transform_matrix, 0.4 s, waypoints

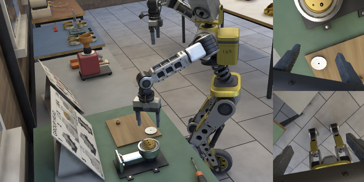R 341 9 1131, 0 0 -100, 0 -100 0, 110. L 236 633 959, 0 0 -100, 100 -1 0, 74. Base. Camera -104 1718 1709, 29 -84 -46, -95 -28 -10
right matrix: 1.000 0.000 -0.001 0.341 0.000 -1.000 0.000 0.009 -0.001 0.000 -1.000 1.131; gripper: 0.110
left matrix: 0.006 1.000 -0.004 0.236 1.000 -0.006 0.004 0.633 0.004 -0.004 -1.000 0.959; gripper: 0.074
base: 0.000 0.000 0.000

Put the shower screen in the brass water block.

left matrix: -0.217 0.976 -0.002 0.256 0.976 0.217 0.005 0.551 0.005 0.000 -1.000 0.935
